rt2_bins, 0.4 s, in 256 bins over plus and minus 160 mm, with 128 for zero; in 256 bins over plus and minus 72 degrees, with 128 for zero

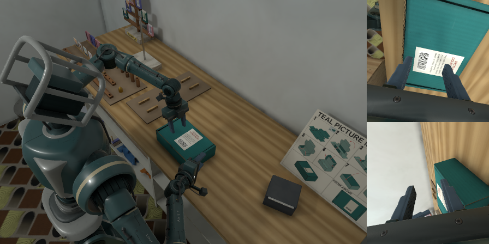R 438 -214 986, 91 31 -27, -26 -9 -96, 44. L 475 -16 993, 0 -18 -98, 100 -2 0, 54. Base. Camera -51 -691 1941, 43 53 -73, 77 -64 0

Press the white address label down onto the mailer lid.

0 128 128 128 128 128 128 114 128 196 158 129 128 128 116 128 128 128
